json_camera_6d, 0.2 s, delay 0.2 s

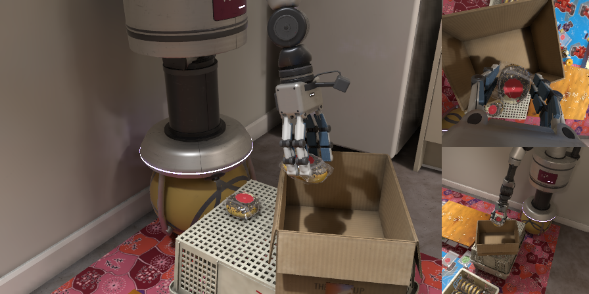R 175 26 844, 20 96 22, -63 30 -71, 76. Camera 964, -4 -89 -45
{"arm": {"position": [0.175, 0.026, 0.844], "rotation": [0.748, 0.001, -0.663, -0.634, 0.295, -0.715], "gripper": 0.076}}

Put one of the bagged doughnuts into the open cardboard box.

{"arm": {"position": [0.208, 0.107, 0.876], "rotation": [0.676, 0.018, -0.737, -0.717, 0.250, -0.651], "gripper": 0.075}}
